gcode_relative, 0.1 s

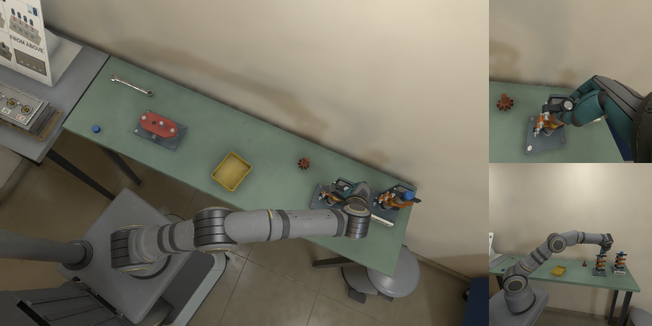R 530 -369 169, 13 30 -95, 91 -40 0, 12, tips 13 22 104, 12 55 106, 5 38 53. Base. Camera 138 -218 1084, 29 13 -95, 58 -81 6

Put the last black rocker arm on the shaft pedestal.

G91 G1 X-0.1 Y0.0 Z-1.3 A0.0 B0.0 C0.0 S0.0
